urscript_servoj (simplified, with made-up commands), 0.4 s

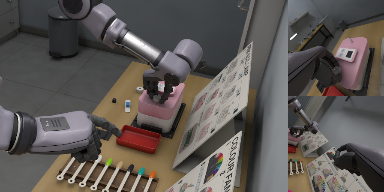R joints -34 23 127 66 -38 -53, 330 -200 293, 35 33 -88, 64 60 48, 0, tips 32 78 95, 26 110 122, 5 41 64, -11 37 59, -27 36 54. L joints 8 -4 61 -24 -101 147, 332 324 115, 0 0 -100, 80 -60 0, 24, tips 14 -28 123, 22 -66 125, 5 -67 125, -12 -43 56, -28 -41 51. Torso joints 700. Base. Camera 537 -690 759, -20 82 -53, 95 30 10
right: servoj([-0.5877, 0.4084, 2.2145, 1.1484, -0.6591, -0.9212])
right: rq_move(255)
right: set_thumb([0.032, 0.078, 0.095])
right: set_index([0.026, 0.110, 0.122])
right: set_middle([0.005, 0.041, 0.064])
right: set_ring([-0.011, 0.037, 0.059])
right: set_little([-0.027, 0.036, 0.054])
left: servoj([0.1430, -0.0616, 1.0664, -0.4234, -1.7546, 2.5617])
left: rq_move(192)
left: set_thumb([0.014, -0.028, 0.123])
left: set_index([0.022, -0.066, 0.125])
left: set_middle([0.005, -0.067, 0.125])
left: set_ring([-0.012, -0.043, 0.056])
left: set_little([-0.028, -0.041, 0.051])
set_torso([0.700])
set_base([0.000, 0.000, 0.0000])

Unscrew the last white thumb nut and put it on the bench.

right: servoj([-0.5892, 0.4082, 2.2150, 1.1488, -0.6584, -0.9218])
right: set_thumb([0.032, 0.079, 0.095])
right: set_index([0.027, 0.110, 0.122])
right: set_ring([-0.011, 0.037, 0.058])
left: servoj([-0.0901, -0.1186, 1.2696, -0.7769, -1.3635, 1.9459])
left: rq_move(164)
left: set_thumb([0.015, -0.022, 0.124])
left: set_index([0.022, -0.071, 0.125])
left: set_middle([0.005, -0.071, 0.125])
left: set_ring([-0.012, -0.040, 0.064])
left: set_little([-0.027, -0.037, 0.057])
